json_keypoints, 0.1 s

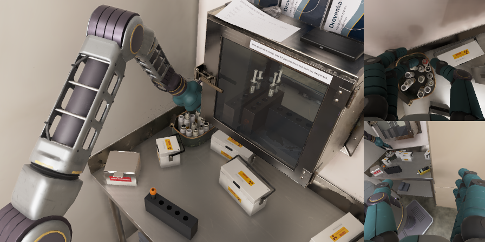R 335 -283 379, 59 71 -40, 70 -69 -18, 202, tips 0 -119 232, 37 116 235, 0 116 235, -37 116 235. L 575 898 175, 60 23 -76, 29 -96 -6, 36, tips 0 34 232, 37 -65 235, 0 -31 234, -37 -125 231. Camera 291 -156 1106, 11 72 -68, 99 -14 1
{"right": {"points": [265.0, -367.5, 427.0, 257.4, -206.6, 399.8, 413.3, -358.9, 359.1], "thumb": [0.0, -119.0, 232.1], "index": [36.8, 116.3, 234.7], "middle": [0.0, 116.3, 234.7], "ring": [-36.8, 116.3, 234.7]}, "left": {"points": [502.6, 870.7, 266.9, 583.2, 870.7, 173.6, 567.1, 924.7, 176.8], "thumb": [0.0, 33.8, 231.7], "index": [36.8, -65.0, 234.8], "middle": [0.0, -30.9, 234.4], "ring": [-36.8, -125.4, 231.3]}}

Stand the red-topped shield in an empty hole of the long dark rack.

{"right": {"points": [265.1, -367.6, 426.8, 257.6, -206.6, 399.7, 413.5, -358.9, 359.0]}, "left": {"points": [508.9, 871.6, 253.0, 589.3, 872.7, 159.6, 572.9, 925.8, 162.8], "thumb": [0.0, 33.7, 231.7], "index": [36.9, -65.4, 234.5], "middle": [0.0, -31.2, 234.4]}}
